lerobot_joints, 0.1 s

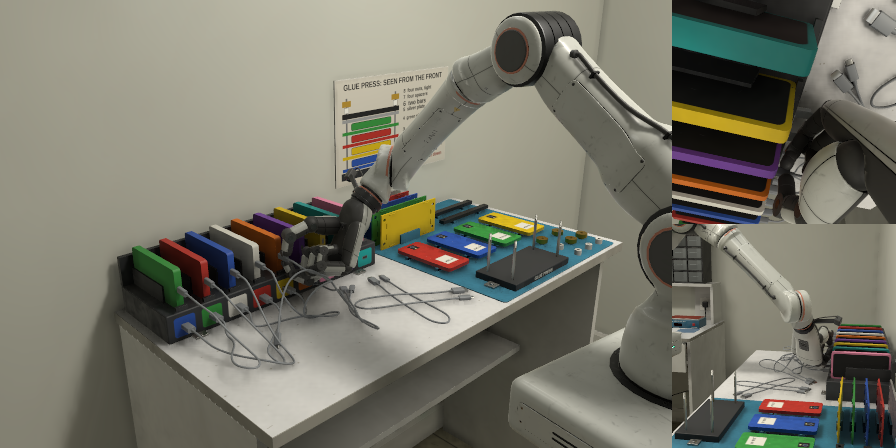R joints 1 47 85 39 71 50, 731 224 93, 22 97 -10, -17 -6 -98, 0, tips 19 53 154, 26 79 156, 9 64 89, -14 61 80, -32 59 73. Torso joints 518. Base. Camera -288 748 572, 79 -51 -34, -55 -84 -2
{"j1.pos": 1.2, "j2.pos": 46.8, "j3.pos": 85.3, "j4.pos": 38.7, "j5.pos": 71.2, "j6.pos": 50.2, "grip.pos": 0, "thumb_x.pos": 19.4, "thumb_y.pos": 53.3, "thumb_z.pos": 153.8, "index_x.pos": 26.0, "index_y.pos": 78.9, "index_z.pos": 156.1, "middle_x.pos": 9.4, "middle_y.pos": 63.9, "middle_z.pos": 89.4, "ring_x.pos": -14.2, "ring_y.pos": 61.2, "ring_z.pos": 79.8, "little_x.pos": -31.6, "little_y.pos": 59.5, "little_z.pos": 72.5, "t1.pos": 518.4, "forward.pos": 0.0, "left.pos": 0.0, "turn_left.pos": 0.0}

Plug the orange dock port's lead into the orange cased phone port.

{"j1.pos": 1.0, "j2.pos": 47.3, "j3.pos": 84.2, "j4.pos": 38.5, "j5.pos": 71.5, "j6.pos": 50.5, "grip.pos": 0, "thumb_x.pos": 26.6, "thumb_y.pos": 73.1, "thumb_z.pos": 143.9, "index_x.pos": 29.4, "index_y.pos": 59.6, "index_z.pos": 145.6, "middle_x.pos": 9.4, "middle_y.pos": 63.9, "middle_z.pos": 89.4, "ring_x.pos": -14.3, "ring_y.pos": 61.3, "ring_z.pos": 79.5, "little_x.pos": -30.3, "little_y.pos": 58.7, "little_z.pos": 73.4, "t1.pos": 518.3, "forward.pos": 0.1, "left.pos": 0.0, "turn_left.pos": 0.0}
